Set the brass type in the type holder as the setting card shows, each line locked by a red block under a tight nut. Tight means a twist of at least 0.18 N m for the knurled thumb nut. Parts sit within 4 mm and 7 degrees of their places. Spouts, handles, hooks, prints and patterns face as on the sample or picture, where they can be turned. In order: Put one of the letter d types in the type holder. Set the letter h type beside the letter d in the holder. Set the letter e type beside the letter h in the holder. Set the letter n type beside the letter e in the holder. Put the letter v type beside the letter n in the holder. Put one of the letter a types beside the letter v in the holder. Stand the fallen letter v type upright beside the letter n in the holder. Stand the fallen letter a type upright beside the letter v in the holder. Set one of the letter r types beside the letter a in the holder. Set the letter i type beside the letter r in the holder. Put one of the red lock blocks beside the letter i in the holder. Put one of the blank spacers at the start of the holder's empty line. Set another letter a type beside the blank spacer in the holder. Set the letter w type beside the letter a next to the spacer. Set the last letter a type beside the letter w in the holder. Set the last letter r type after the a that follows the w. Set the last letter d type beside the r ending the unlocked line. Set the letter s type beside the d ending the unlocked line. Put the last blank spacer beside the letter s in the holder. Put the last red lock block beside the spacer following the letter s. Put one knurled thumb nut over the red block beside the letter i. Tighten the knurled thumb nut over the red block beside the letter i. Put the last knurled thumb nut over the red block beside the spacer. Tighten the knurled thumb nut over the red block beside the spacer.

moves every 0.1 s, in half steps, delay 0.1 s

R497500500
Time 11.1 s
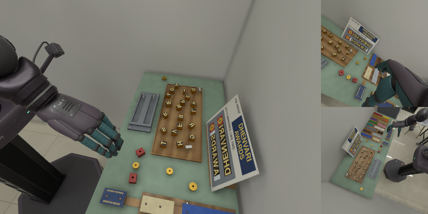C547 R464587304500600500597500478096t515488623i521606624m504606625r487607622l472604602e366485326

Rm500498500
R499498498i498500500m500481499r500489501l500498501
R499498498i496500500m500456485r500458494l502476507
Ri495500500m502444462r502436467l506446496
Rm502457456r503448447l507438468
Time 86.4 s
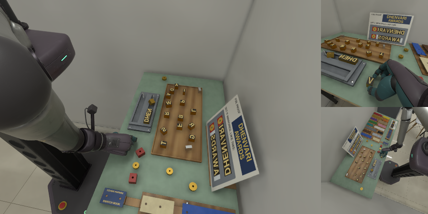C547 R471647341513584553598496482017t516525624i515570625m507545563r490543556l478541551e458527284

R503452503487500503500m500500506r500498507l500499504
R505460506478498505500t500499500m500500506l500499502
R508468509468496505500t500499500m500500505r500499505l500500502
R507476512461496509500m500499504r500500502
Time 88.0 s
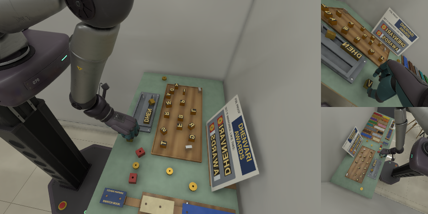C547 R472643344501600500599499489021t515522624i515572626m507544574r490540566l479539560e480516320

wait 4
R499498498
hold
hold
R499508498500502500500
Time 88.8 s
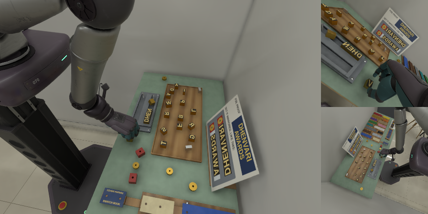C547 R472643344501600500599499489021t515522624i515572626m507544574r490540566l479539560e480516320

R499516498500504500500
R500524500
R500524500t500504500i500494500
R498520501501502502500
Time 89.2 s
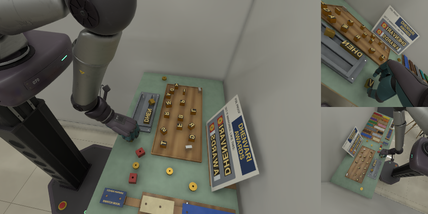C547 R472646344501600500599499488020t515523624i515571626m507544574r490540566l479539560e481520320

R497514500i500494500
R499508498t499503501i500494500
Rt499503500i500494500
Rt500504500i501494500
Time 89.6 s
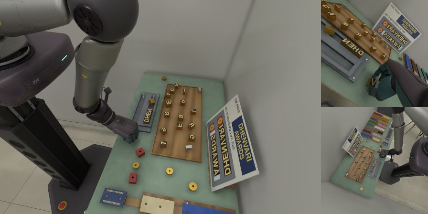C547 R472648344500600500599500487013t515526625i515564626m507544574r490540566l479539560e481521319

Rt500503499i500497499
Rt501507498i501493497m500500498r500500499l500500498
R497498500t501508498i501492497m500500497r500500497
R497488500t501509498l501500497
R498474501m500500497r500500497
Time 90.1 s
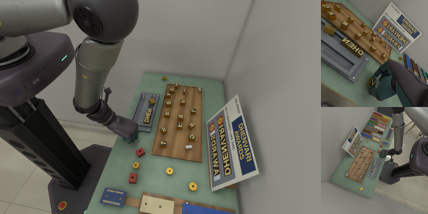C547 R472648344500600500599500487011t515527624i515563625m507544572r490540563l479539558e481521319

R500452503m500500497r500500497l501501498
R503438507m500500497l500500498
R512436524m500500497r500500497l500500498
R524444545m500500497l500500498
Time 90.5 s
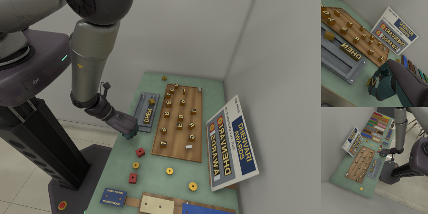C547 R473640345500600500599500487011t515527624i515563625m507544569r490540560l479540555e479512321

R538452572500502500500
R546458594500504500500m500500497r500501498l500501498
R553468609
R554480618500504500500
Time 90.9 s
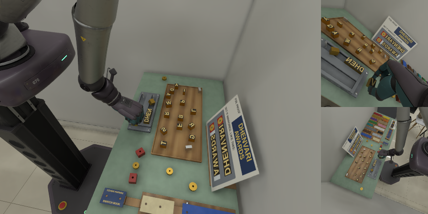C547 R480633358500600500599500485012t515527624i515563625m507544565r491541558l479541553e480502333

R556494617500504500500r499501499l500501499e507492592
R554506614500506500500e510506585
R547514599
R537520581
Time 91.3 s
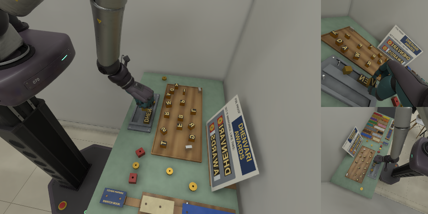C547 R489633377500600500598500483011t515527624i515563625m507544565r490542557l478542552e481502348

R524522552
R513524528
R504518512
R500510503
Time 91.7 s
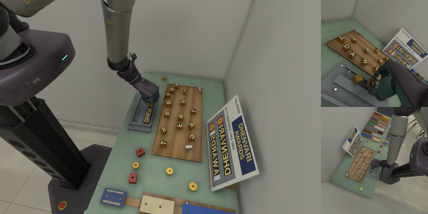C547 R492637384500600500598500482011t515527624i515563625m507544565r490542557l478542552e483506353

hold
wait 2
R499504496500502500500
R499512493
R499522493
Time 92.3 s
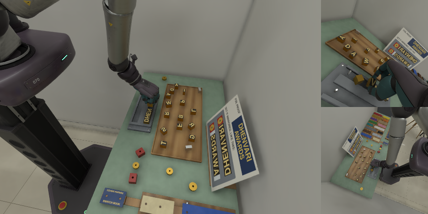C547 R492638384500600500598500482011t515527624i515563625m507544565r490542557l478542552e483507354

R498528494
R496528495
R497526497
R497520497
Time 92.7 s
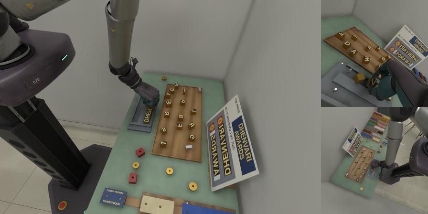C547 R492642383499600500598501481011t515527624i515563625m507544565r490542557l478542552e484512354

R497514497
hold
hold
hold
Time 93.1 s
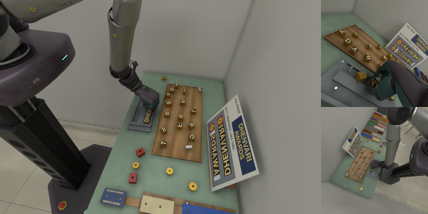C547 R492645383500600500598500482011t515527624i515563625m507544565r490542557l478542552e485514354

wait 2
Rt500504499i500496499
R499498498t500501500i500499500
Rt500498500i500502500
R499496498t500499500i500501500
R499484498t500498500i500503500
R499470498498500501500t500496500i500506500m500500501
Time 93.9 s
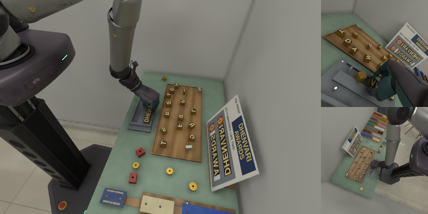C547 R492645383500600500598500481014t515525624i515564625m507544565r490542557l478542552e485513354

R497456500496504501500i500507500m500501503r500498503l500499503
R498450504490508503500t500498500m500500504r500499506
R500454510482516507500m499500506l501498505e482454538
R501462514472524510500t500501500m499500505r500500504l501499504e481464556
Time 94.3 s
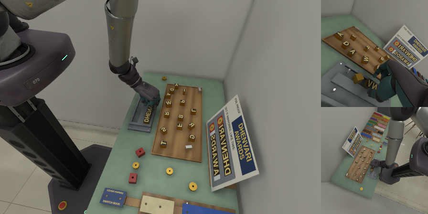C547 R492639383499600498598501480021t515521624i515570625m507545567r490540560l478541554e483508355

R504468520464532513500m499499505l501499503e483480565
R503474523461536516500r500500502l500500502
R505480525460540520500m500500502r500500502
R503486523460540524500l500500501
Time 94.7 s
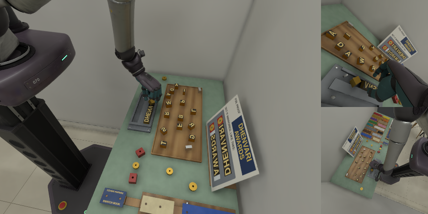C547 R493633386490597479593502462020t515522624i515572625m506543574r490540565l478539559e480503367

R503492523462540526500
R503496523463540527500
R502502522466540531500
R505506522467538532500
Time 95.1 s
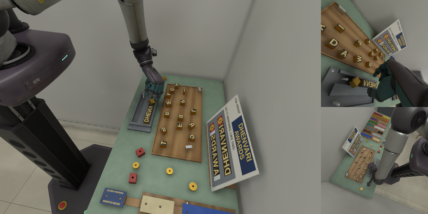C547 R494632389470588463581503442020t515522624i515572625m506544574r490540566l478539559e481512374

R506514521468538534500
R506520521471536534500
R505526516476532530500
R504528512480528526500
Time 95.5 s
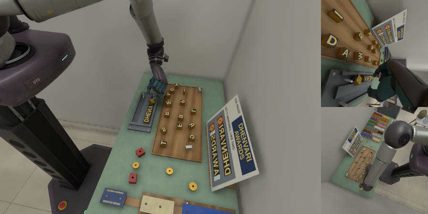C547 R494633393446573458566505425020t515522624i515572625m506544574r490540566l478539559e481528380

R502530506487520519500
R500530503492512512500
R497522500
hold
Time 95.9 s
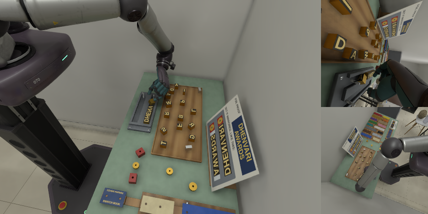C547 R495638394434563459556506418020t515522624i515572625m506544574r490540566l478539559e480539383

hold
hold
R500510497501500502500
R500522497
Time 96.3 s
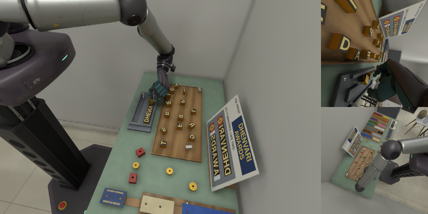C547 R494639394433562459556506417020t515522624i515572625m506544574r490540566l478539559e480540384

R500530497
R499532498t500505500i500495500
R499524498502500499500
R497516500t500505500
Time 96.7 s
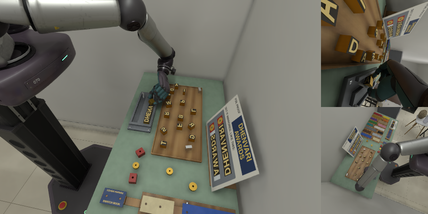C547 R495644394433562459556507417016t515526625i515568625m506544574r490540566l478539559e479545384

R499508498t500505500i500495500
Rt500505500i500495500
Rt501500500i500495500
Rt501503499i500497499
Rt502508498i501493498m500500498r500500498l501500498
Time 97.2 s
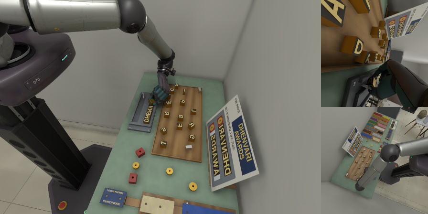C547 R495646394433562460556507418012t514527625i515565626m506544574r490540566l478539559e479546384

R496498498t502511497i501492497m500500497r500500497
R497496500m500500497l501500497
R497494500t502509498i500494498m500500497r500500497
R499490498t501505499i500496499m500500497r500500497l500500498
R499486498m500500497l500500498
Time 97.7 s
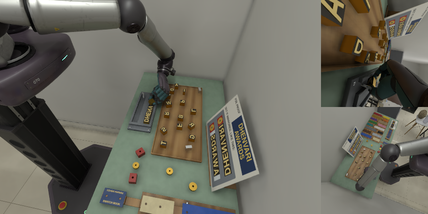C547 R495645394433562460556507418011t515529624i515565625m506544570r490540562l479539556e479545384

R499480498m500500497r500501498l500501498
R496476498m500500499l500501499
R496474498
R497476497
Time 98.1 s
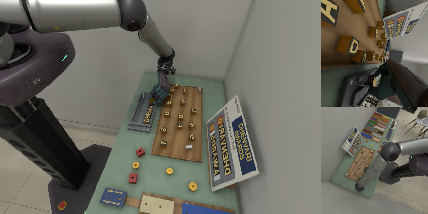C547 R495642394433562460556507418011t515528624i515565625m506544568r490541560l478540554e480542383

R499482498
Rt500507499i501494499m500500499r500501500
Rt500508498i501493498r500501499l500500499
Ri501492498m500500498r500501498
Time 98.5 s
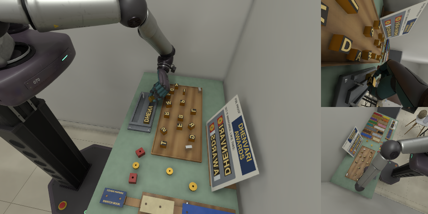C547 R495640394433562460556507417011t515529624i515565625m506544567r490541560l478540554e480540383

Rt500509498i502491498m500500497l500501498
Ri501491498r500501498
R497492500m500501498r500501498l500501498
R497480500m500501498
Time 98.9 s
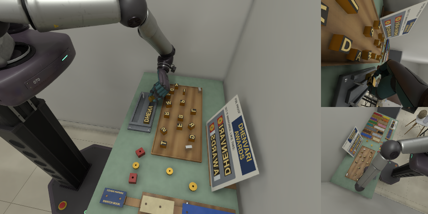C547 R495640394433562460556507418011t515529624i515565625m506544564r490542557l478541552e480540383

R496466495503500497500
R494456489507498492500
R489456480510498484500
R485462469515496475500
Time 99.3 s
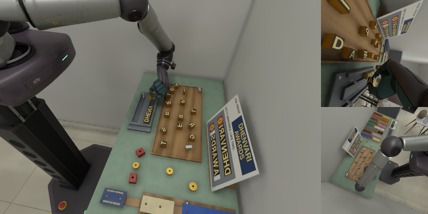C547 R494634393436566461557507418011t515529624i515565625m506545563r490543556l478542551e482532380

R480472460522496470500
R477478449527496463500
R475484443528496462500
R474488439530494460500e492406442
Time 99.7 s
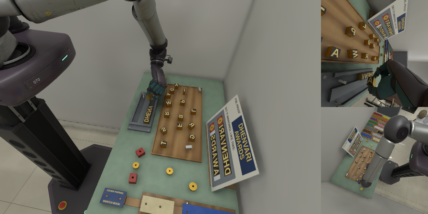C547 R492631386451581469560506420011t515529624i515565625m506545563r490543556l478542551e483516369

R473494435531494462500t499509498
R473498435531494462500
R473502432531494462500
R473504432531494462500
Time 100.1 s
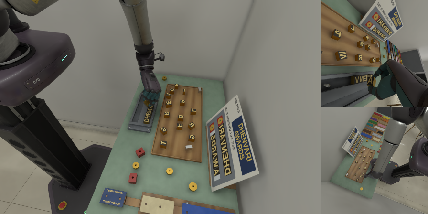C547 R489632376471594483565506424011t514529625i515565625m506545563r490543556l478542551e481503361

R475506431532494464500
R475508428532494464500
R473512429534494465500
R473514429534494465500e509518426
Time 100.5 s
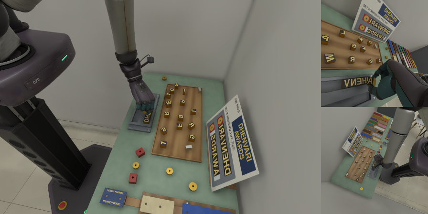C547 R486633365492600500569505427011t514529625i515565625m506545563r490543556l478542551e479498354

R473518432534494465500e516542405
R473520435535494464500
R471522439535494464500
R466524442538494464500
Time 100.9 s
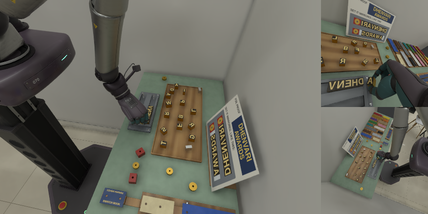C547 R483637355511598518572505431011t514529625i515565625m506545563r490543556l478542551e482506337

R464526446538494464500
R460526450538494464500
R456526456538496464500
R454524462536496465500
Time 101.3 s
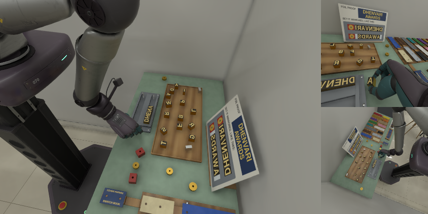C547 R478641347528588538575505434011t513529624i515565625m506545563r490543556l478542551e480523317

R453522471535498467500
R457520478530498470500
R465522485524500475500
R474524490517500483500
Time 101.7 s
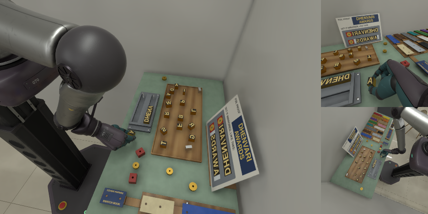C547 R471644343542574553576503435011t513529624i515565625m506545563r490543556l478542551e475540305

R483522495510500490500
R492514499
hold
hold
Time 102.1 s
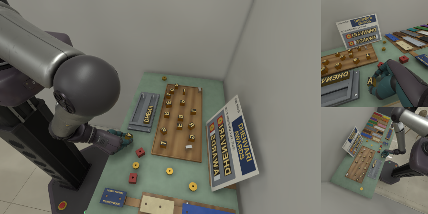C547 R470647343545570556576503435011t513529624i515565625m506545563r490543556l478542551e473546303

hold
R500504500503500503500
R502508499505500506500
R502512499
R500510500
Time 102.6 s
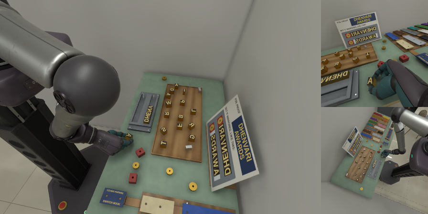C547 R470648342543570557576506435011t513529624i515565625m506545563r490543556l478542551e473546302

R498510501
R498506501
hold
hold
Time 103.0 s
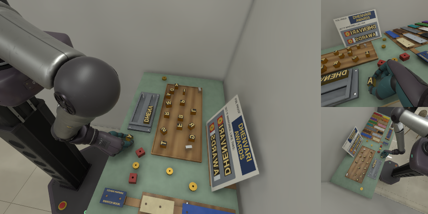C547 R470649343543570558576506435011t513529624i515565625m506545563r490543556l478542551e472547303

Rt502509498
hold
hold
Rt501505499i501496499
